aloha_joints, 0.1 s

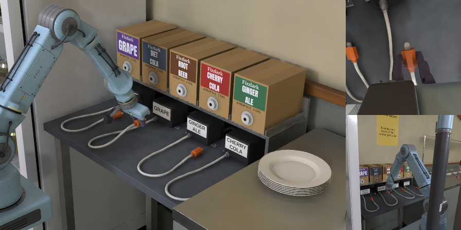R joints -3 36 -2 110 7 10 -12, 624 18 57, 43 2 -90, 4 -100 -1, 24. Torso joints 459. Base. Camera -558 -1386 992, 62 64 -45, 72 -69 2
[-0.048, 0.625, -0.027, 1.924, 0.129, 0.173, -0.217, 0.34, 0.459, 0.000, 0.000, 0.000]

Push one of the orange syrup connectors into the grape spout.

[-0.212, 0.590, -0.141, 1.872, 0.106, 0.288, -0.156, 0.00, 0.459, 0.000, 0.000, 0.000]
